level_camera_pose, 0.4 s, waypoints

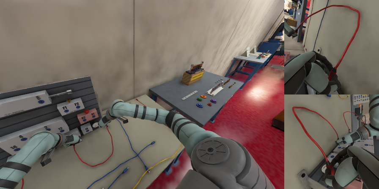R -212 508 395, -23 80 55, -78 18 -59, 2, tips 17 28 91, 15 48 92, 6 38 53. L -378 580 299, -37 90 24, -80 -17 -58, 3, tips 16 -28 91, 17 -48 92, 6 -38 53. Base. Head -38 31. Camera 639, 3 57 82, 100 -5 0
R447627349477580555422518441002t500500500i500500500m500500500 L406645325463590524420483442003t500500500i500500500m500500500 B500500500 E500500

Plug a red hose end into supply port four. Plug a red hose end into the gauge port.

R447627349477581555422517440000t500512493i502489493 L403645328463590522421482441000t501491496i501509495
